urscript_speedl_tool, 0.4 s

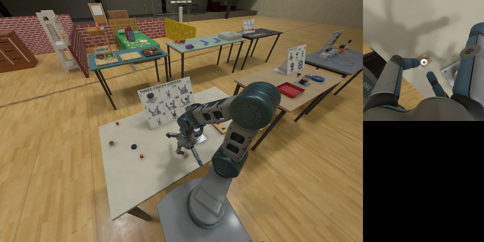R 25 656 379, 0 100 0, 77 0 64, 30, tips 0 -25 158, 124 0 138, 0 25 157, -124 0 138. Base. Head -24 47. Camera 721, 0 73 69, 100 0 0

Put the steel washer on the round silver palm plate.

speedl(in_tool([0.002, 0.005, 0.043, 0.00, 0.00, -0.02]), a=5)
rq_move(207)
set_thumb([0.000, 0.000, 0.000])
set_index([0.000, 0.000, 0.000])
set_middle([0.000, 0.000, 0.000])
set_ring([0.000, 0.000, 0.000])
set_base([0.000, 0.000, 0.000])
set_head([0.00, 0.00])
